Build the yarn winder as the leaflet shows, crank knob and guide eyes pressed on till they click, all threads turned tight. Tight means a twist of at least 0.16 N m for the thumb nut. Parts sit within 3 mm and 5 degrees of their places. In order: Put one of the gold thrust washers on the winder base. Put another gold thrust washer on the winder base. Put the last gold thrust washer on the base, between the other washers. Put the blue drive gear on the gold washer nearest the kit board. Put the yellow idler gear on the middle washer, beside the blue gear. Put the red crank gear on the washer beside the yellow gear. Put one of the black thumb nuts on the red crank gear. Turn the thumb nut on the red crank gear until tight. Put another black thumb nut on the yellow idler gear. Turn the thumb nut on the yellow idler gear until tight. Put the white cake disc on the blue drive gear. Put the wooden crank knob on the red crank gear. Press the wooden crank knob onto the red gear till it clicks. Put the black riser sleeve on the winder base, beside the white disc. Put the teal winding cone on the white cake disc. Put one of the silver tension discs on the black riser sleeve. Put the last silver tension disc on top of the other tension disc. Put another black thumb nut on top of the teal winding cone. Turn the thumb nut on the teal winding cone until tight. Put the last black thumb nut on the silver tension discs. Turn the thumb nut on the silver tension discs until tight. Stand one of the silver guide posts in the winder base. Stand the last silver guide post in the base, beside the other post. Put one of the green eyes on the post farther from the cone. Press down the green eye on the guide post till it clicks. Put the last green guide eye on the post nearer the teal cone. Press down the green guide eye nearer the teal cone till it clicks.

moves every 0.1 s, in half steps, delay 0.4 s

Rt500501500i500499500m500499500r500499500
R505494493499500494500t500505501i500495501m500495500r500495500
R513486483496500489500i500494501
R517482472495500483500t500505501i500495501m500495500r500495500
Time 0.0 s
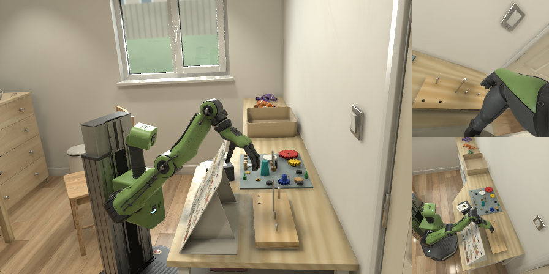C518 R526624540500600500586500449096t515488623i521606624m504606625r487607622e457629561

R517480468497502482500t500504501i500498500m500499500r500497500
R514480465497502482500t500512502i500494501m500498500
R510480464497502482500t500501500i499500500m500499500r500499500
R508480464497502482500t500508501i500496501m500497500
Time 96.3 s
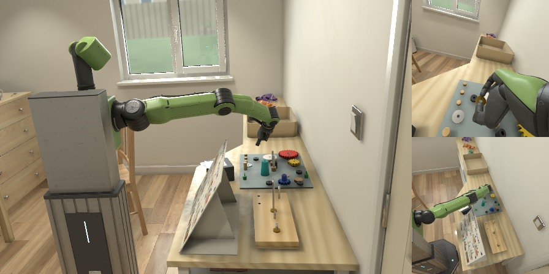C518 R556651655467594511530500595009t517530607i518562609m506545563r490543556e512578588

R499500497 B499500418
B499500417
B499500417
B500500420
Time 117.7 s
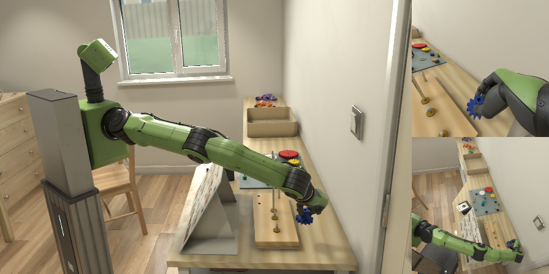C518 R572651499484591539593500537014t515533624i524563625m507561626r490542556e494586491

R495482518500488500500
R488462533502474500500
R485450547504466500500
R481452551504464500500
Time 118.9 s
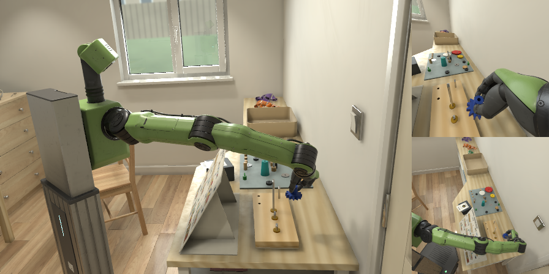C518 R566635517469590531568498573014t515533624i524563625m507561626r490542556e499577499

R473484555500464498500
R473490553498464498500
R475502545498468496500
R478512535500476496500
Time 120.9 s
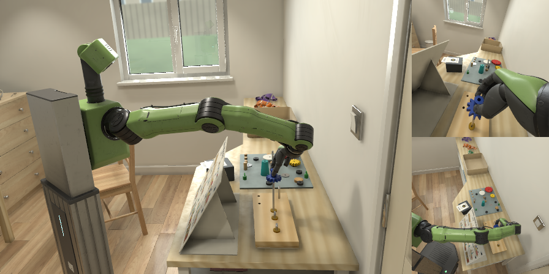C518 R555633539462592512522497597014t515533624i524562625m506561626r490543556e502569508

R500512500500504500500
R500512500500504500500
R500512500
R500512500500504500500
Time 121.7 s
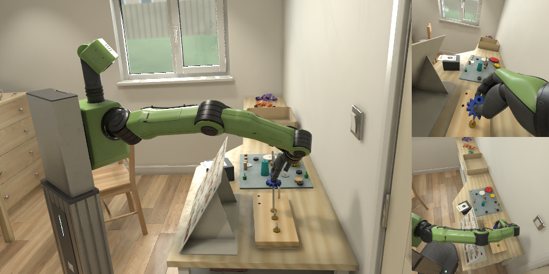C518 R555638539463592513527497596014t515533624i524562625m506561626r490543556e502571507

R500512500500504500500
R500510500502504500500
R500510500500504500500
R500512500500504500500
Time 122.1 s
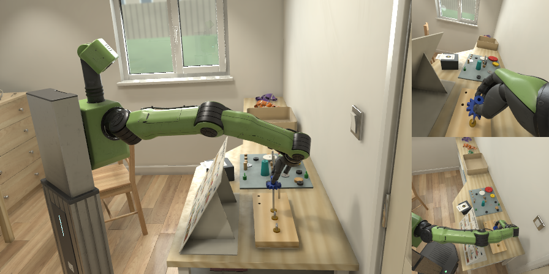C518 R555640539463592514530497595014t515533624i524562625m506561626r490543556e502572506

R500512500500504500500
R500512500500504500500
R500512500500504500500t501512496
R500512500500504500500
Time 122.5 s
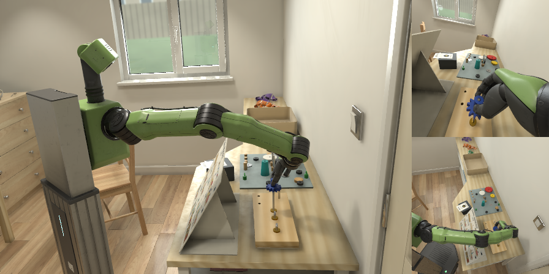C518 R555643539464592516532497595014t515533624i524562625m506561626r490543556e501573505

R500512500500504500500
R500512500500504500500
R500512500500504500500
R500512500500504500500
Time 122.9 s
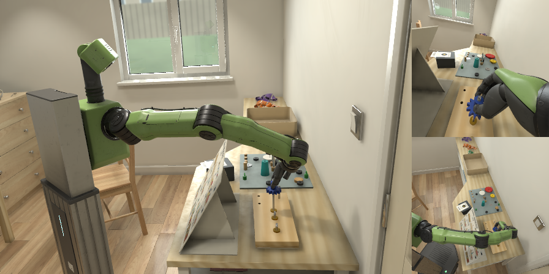C518 R555645539464592517535497594014t515532624i524562625m506561625r490543556e501574504

R500512500500506500500
R500512500
R500510500500504500500
R500512500500504500500
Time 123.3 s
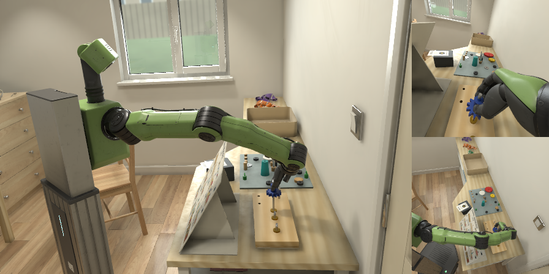C518 R554648539465592518538497592014t515532624i524562625m506561625r490543556e501574503

R500512500500506500500
R500512500500506500500
R500510500
R498512500500504500500
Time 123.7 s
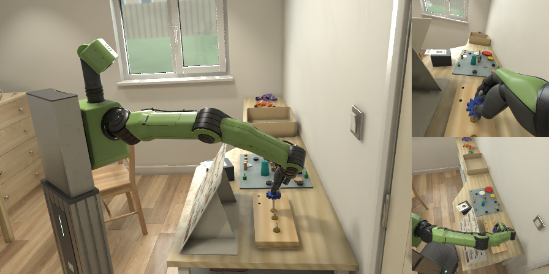C518 R554650539465592519541497591014t515532624i524562625m506561625r490543556e500575502

R498512500500506500500
R500512500500506500500
R500510500500506500500
R500512500500506500500
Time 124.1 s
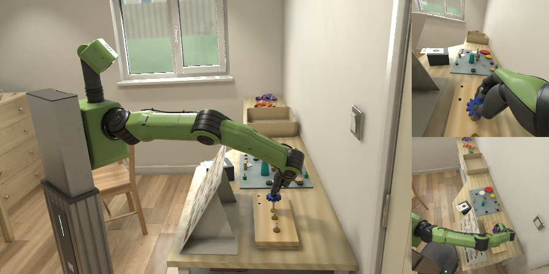C518 R554652539466592520544497590014t516532624i524562625m506561625r490543556e500576501

R500512500500506500500
R500512502500504500500
R500512500500504500500
R500512500500506500500
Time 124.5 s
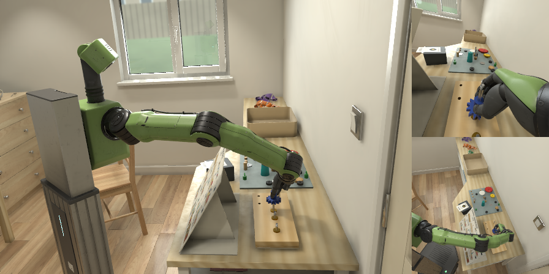C518 R554655539467592521548497588014t515532624i524562625m506561625r490543556e499577500

R500512500500506500500
R500510500500506500500
R498510500500506500500
R498512500500506500500
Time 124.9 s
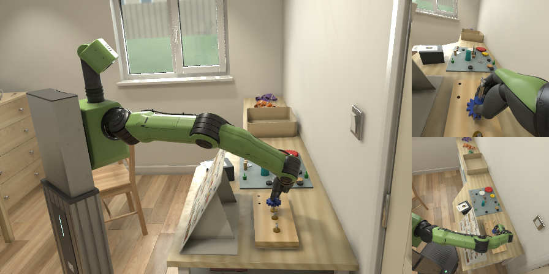C518 R554658539468592523551497586014t515532624i524562625m506561625r490543556e499578499

R500512500500506498500
R500512500500506498500
R500510500500506500500
R498510500500506500500
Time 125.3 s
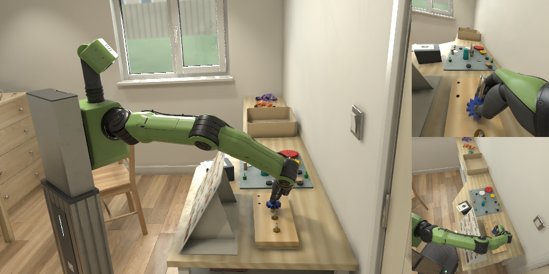C518 R554660539469592524555497583014t515532624i524562625m506561625r490543556e498580498

R498510500500506500500
R500508500
R500502502500502500500
hold
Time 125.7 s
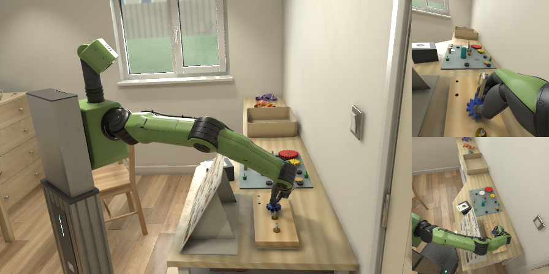C518 R554662539470592525558497581014t515532624i524562625m506561625r490543556e498580497

Rt500513497i498493498m500492497
R500500500t500510497i499494498m500494497
Rt500503499i500498499m500498499
Rt501500500i501501500m500501500
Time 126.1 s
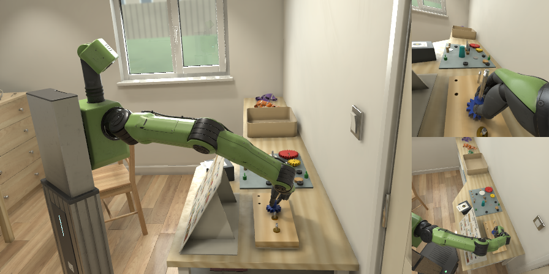C518 R554664539471592526560496580014t515532624i524562625m506561625r490543556e497581496

Rt500499500i500503500m500503500
Rt500497500i500504500m500504500
Rt500496500i500504500m500504500
Rt500495500i500504501m500506500r500498504
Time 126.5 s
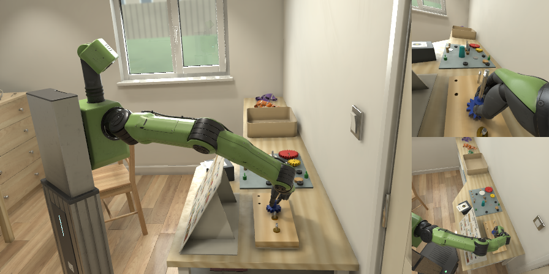C518 R554664539471592526560496580016t515531624i524562625m506561625r490543556e497581496

Rm500504500r500497506
Rr500497507
Rr500499506
R500496500500498500500
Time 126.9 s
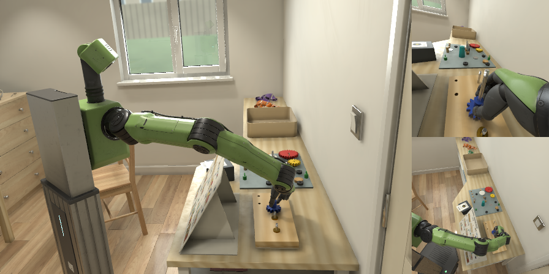C518 R554664539471592526560496580024t515527624i524566625m506566625r490543556e497581496

R500480500500490500500
R502460500500480500500
R502442502500472500500r500500501
R500428502500468500500
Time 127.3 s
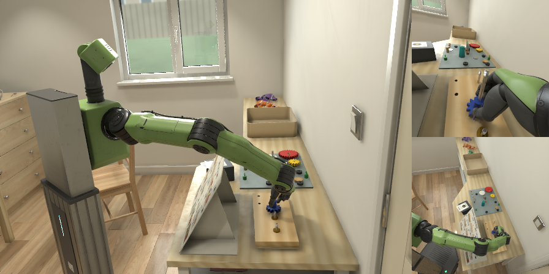C518 R554664539471592526560496580029t515525624i524569626m506569625r490540565e497581496

R500414502500464500500
R500406502500464500500
R498410502500470502500
R496420500500476502500
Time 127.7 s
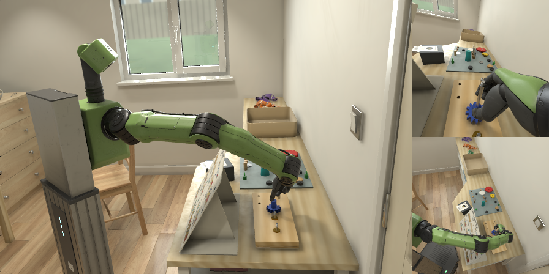C518 R555653539467592521545496589029t515525624i524569626m506569625r490540566e500577501

R498436500500482502500
R500450502500486500500
R500472504
hold
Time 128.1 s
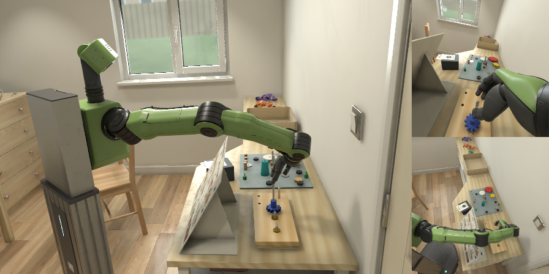C518 R554637539463592514526496596029t515525624i524569626m506569625r490540566e502571506

hold
R500500500
hold
B499500505
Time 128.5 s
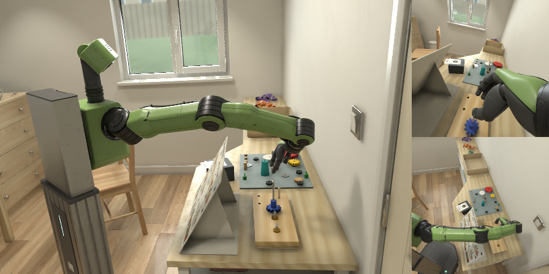C518 R554629539462592510518496598029t515525624i524569626m506569625r490540566e503568509

B498500515
B497500527
R500500504 B496500538
B494500547
R500498504 B493500557
R498498502 B492500565
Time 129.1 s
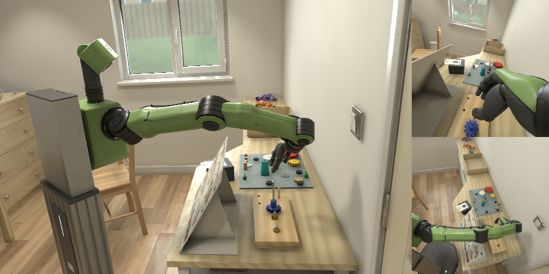C518 R555629543462592510516496599029t515525624i524569626m506569625r490540566e504568513

R498498502500498500500 B492499572
R499500504 B491499577
B490499581
B490499584
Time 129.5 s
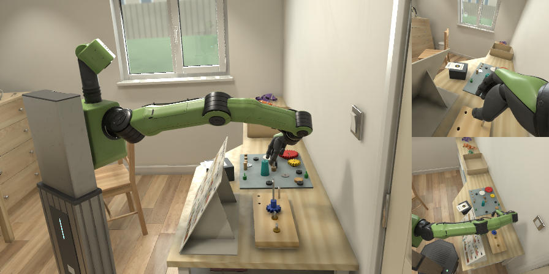C518 R554629562461592505505496600029t515525624i524569626m506569625r490540566e507568525

B490499585
B490499585
B490499583
B490499579
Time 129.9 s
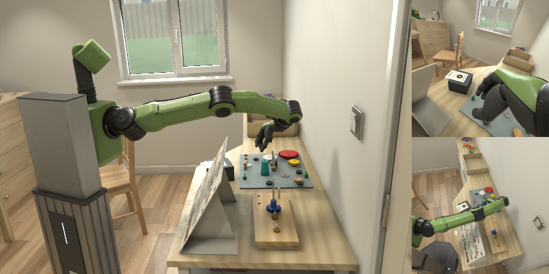C518 R548629596461592496482496598029t515525624i524569626m506569625r490540566e510567549

B491499575
B492499569
B493499561
B494499553
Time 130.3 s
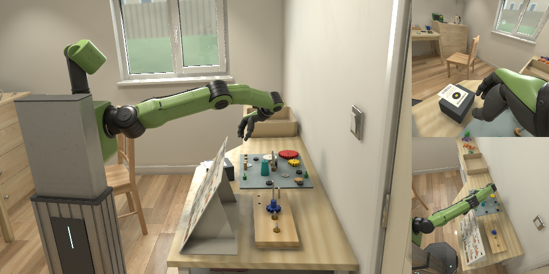C518 R532629630463592487459497591029t515525624i524569626m506569625r490540566e507567576

R502500499 B495500543
B496500533
R503500498 B497500522
B499500511
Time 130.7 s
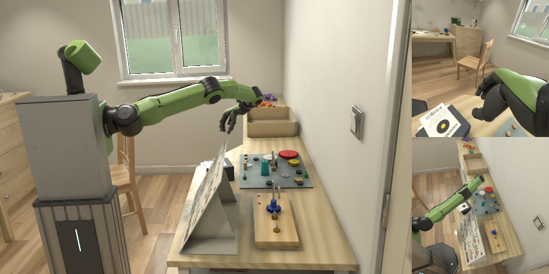C518 R511629658467592479440497580029t515525624i524569626m506569625r490540566e497567602

R503500498 B504500498
B514500483
B527499467
R502502503500502500500 B540498452
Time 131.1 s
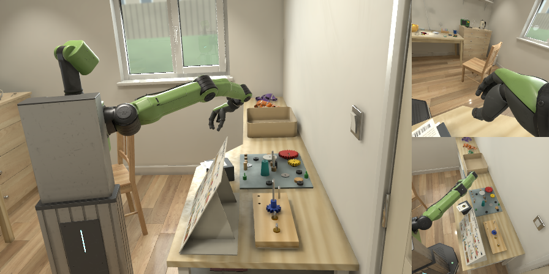C518 R502628667469592476434497575029t515525624i524569626m506569625r490540566e494568608

B550497441
B558497433
B562496427
R500500500 B563496424
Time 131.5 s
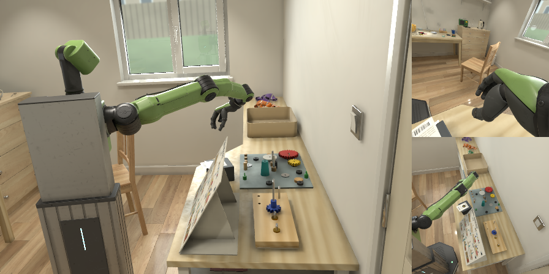C518 R509628666467592479439496579029t515525624i524569626m506569625r490540566e497568608

R501500499 B562495425
B558496431
B551497439
B541498453
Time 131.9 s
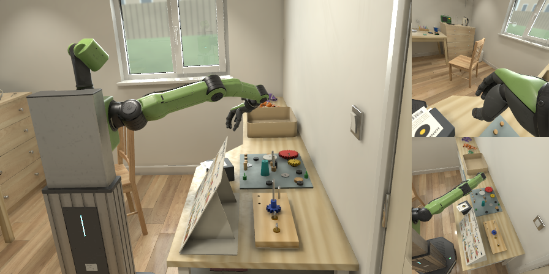C518 R526628663464592485453496588029t515525624i524569626m506569625r490540566e504568608

R497498498 B529498465
R496498498 B516499480
R496498500
hold
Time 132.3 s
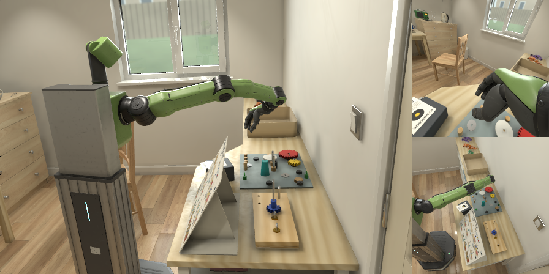C518 R546629655461592492472496596029t515525624i524569626m506569625r490540566e513568605

hold
hold
hold
hold
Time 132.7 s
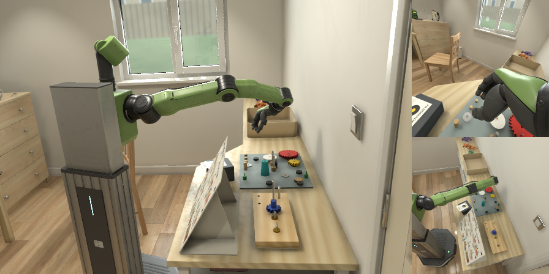C518 R552629653461592495478496598029t515525624i524569626m506569625r490540566e516568605

hold
hold
hold
hold
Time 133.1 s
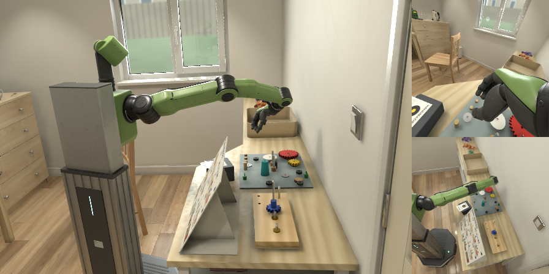C518 R552629652461592495478496598029t515525624i524569626m506569625r490540566e516568605

Rt500499500i500502500
Rt499491502i498511502m499491494
Rt499478502i496524502m499478477
Rt500469499i495531498m499477462
Rt501473497i494525496m502488461
